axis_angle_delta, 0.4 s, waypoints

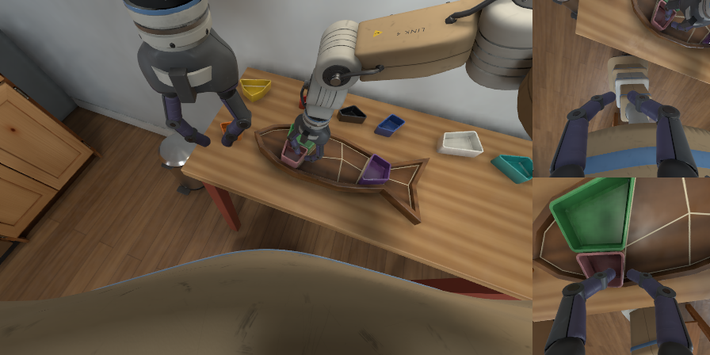R 420 -105 929, 4 4 -100, -61 -79 -5, 16, tips 0 -17 146, 0 16 146. L 274 75 1194, 0 0 -100, 0 -100 0, 16, tips 0 17 146, 0 -16 147. Base. Head 0 63. Camera 81 0 1449, 45 0 -89, 0 -100 0

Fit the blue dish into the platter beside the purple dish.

right position: 0.0 0.0 2.9; rotation: -0.28 0.85 -0.44 0.1; thumb: 0.0 0.0 0.0; index: 0.0 0.0 0.0
left position: 0.0 0.0 0.0; rotation: 0.72 0.69 0.03 0.1; gripper: 1.6; index: 0.0 0.0 0.0
